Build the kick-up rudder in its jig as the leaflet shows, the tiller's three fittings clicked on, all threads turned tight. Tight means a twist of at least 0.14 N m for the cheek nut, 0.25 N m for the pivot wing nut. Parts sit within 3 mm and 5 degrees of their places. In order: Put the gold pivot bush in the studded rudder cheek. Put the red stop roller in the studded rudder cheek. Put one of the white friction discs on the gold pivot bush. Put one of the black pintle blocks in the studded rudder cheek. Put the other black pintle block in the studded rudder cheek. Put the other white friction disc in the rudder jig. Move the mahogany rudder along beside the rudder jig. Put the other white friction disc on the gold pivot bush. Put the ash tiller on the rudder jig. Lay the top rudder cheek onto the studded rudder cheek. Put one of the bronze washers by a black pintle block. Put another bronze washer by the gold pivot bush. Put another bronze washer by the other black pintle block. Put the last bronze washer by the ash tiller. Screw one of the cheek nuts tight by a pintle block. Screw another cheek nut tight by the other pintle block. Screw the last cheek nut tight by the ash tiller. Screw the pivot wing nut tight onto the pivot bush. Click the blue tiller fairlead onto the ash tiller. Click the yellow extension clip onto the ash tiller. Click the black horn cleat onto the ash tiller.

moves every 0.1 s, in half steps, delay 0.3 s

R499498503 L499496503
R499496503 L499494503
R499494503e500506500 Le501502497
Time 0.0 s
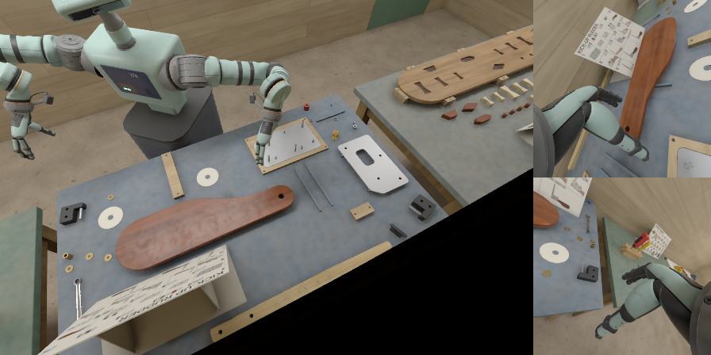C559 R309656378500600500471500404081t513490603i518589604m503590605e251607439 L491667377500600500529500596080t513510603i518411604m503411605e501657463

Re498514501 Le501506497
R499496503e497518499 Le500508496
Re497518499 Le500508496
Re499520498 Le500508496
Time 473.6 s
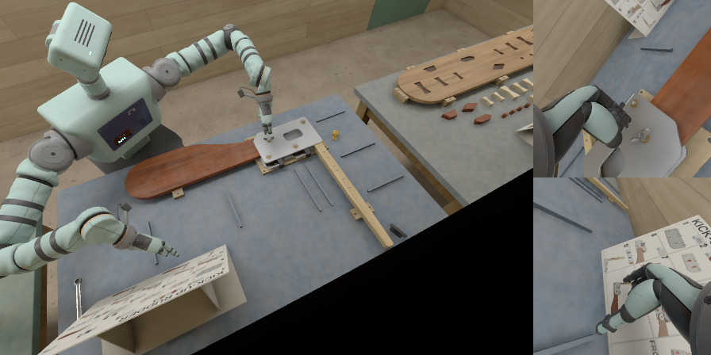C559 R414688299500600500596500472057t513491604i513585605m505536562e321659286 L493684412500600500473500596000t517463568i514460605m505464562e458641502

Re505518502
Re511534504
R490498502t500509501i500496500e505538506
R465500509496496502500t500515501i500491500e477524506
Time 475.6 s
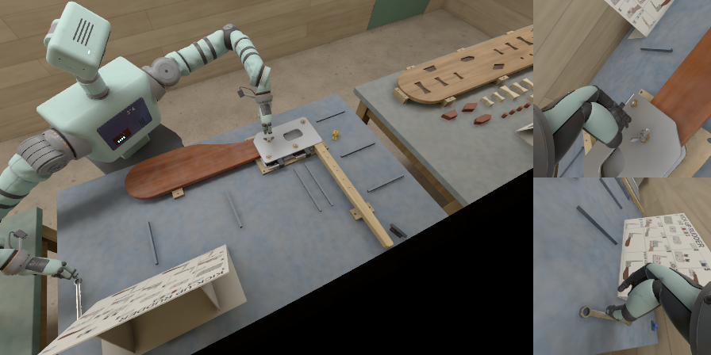C559 R342691277500598478600499497017t513518605i513560605m505536562e266680323 L492683412500600500473500596000t517463568i514460605m505464562e458641502

R520504399490490502500e554494436
R533502399489490501500e563494436
R541500402488490499500
R545502405488490499500
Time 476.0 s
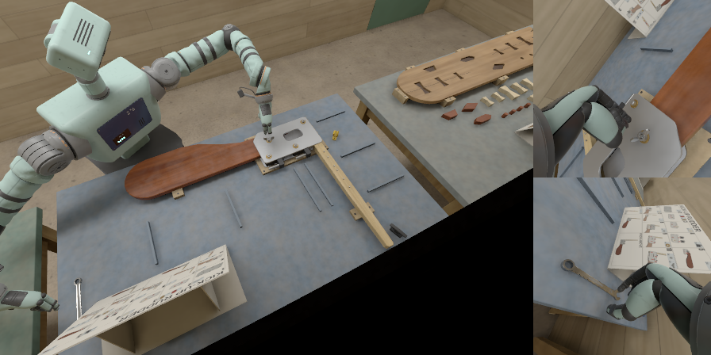C559 R342694252501596472600500506016t513519604i513560605m505536562e274680314 L492683412500600500473500596000t517463568i514460605m505464562e458641502

R550502407488492499500
R553500408488492499500
R553500410488490499500
R555500413488490499500
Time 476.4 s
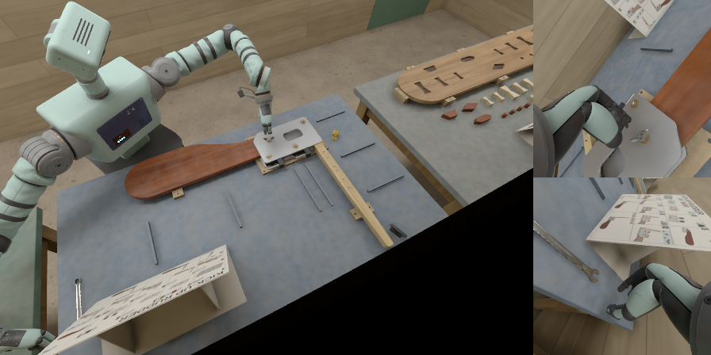C559 R351695233504594467599500513016t513519604i513560605m505536562e291677300 L492683412500600500473500596000t517463568i514460605m505464562e458641502

R553498423488492499500
R544496443488496499500
R532496464491496500500
R516496482
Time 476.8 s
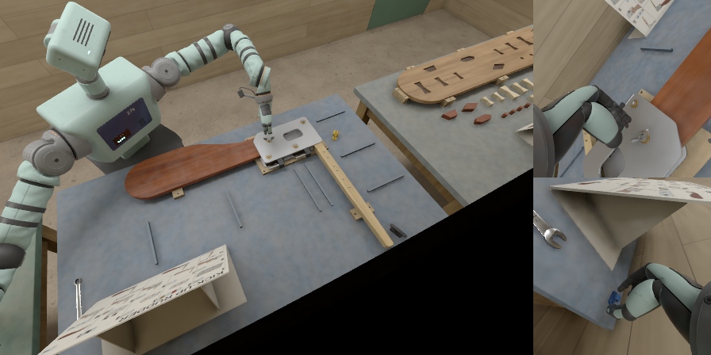C559 R363696214508592462598500520016t513519604i513560605m505536562e314671290 L492683412500600500473500596000t517463568i514460605m505464562e458641502

R505494496
hold
hold
hold
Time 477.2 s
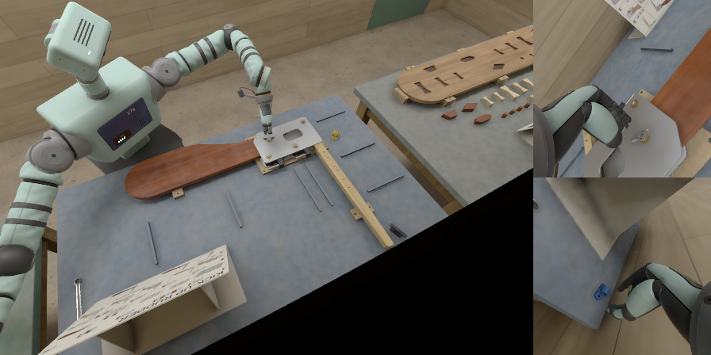C559 R367696209509591459598500522016t513519604i513560605m505536562e323667288 L492683412500600500473500596000t517463568i514460605m505464562e458641502

R515496489499494498500
R527494481499486498500
R523494492500488500500
R511494504
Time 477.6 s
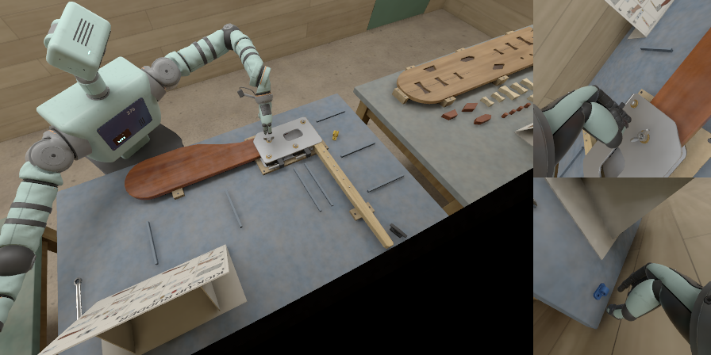C559 R368696207510591459597500524016t513519604i513560605m505536562e326664287 L492683412500600500473500596000t517463568i514460605m505464562e458641502

hold
hold
hold
hold
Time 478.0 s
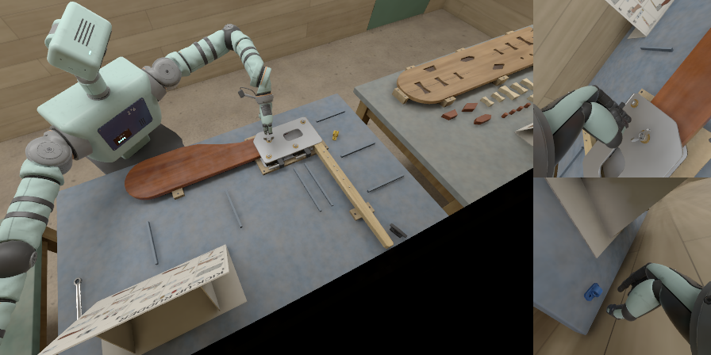C559 R372696206513591460596500529016t513519604i513560605m505536562e336652286 L493684412500600500473500596000t517463568i514460605m505464562e458641502

hold
hold
R504508509e485544505
R507522516498498501500e474572505
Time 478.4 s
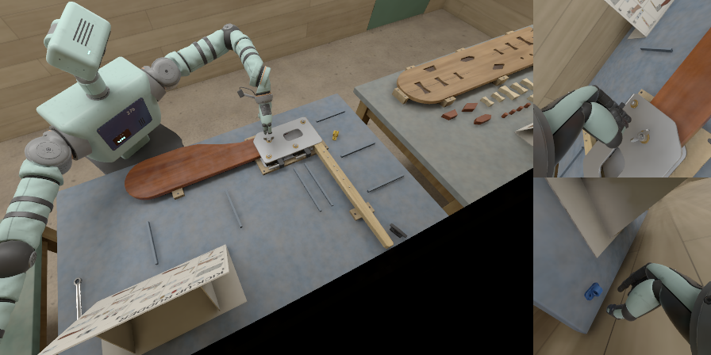C559 R372696206512591460596500529016t513519604i513560605m505536562e336652286 L492684412500600500473500596000t517463568i514460605m505464562e458641502

R506532517e480558505
R503530512
R501524508
R500516504
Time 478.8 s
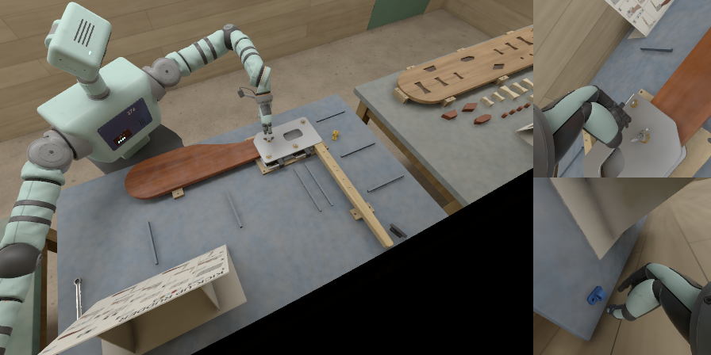C559 R373700207512590459596501530016t513519604i513560605m505536562e331663287 L492683412500600500473500596000t517463568i514460605m505464562e458641502

R498514505
R498512505
hold
R499500503
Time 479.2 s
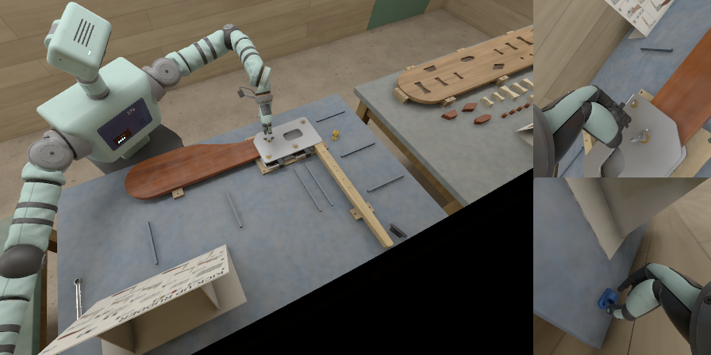C559 R373706208512590459595500530016t513519604i513560605m505536562e331666287 L492683412500600500473500596000t517463568i514460605m505464562e458641502

hold
hold
hold
hold
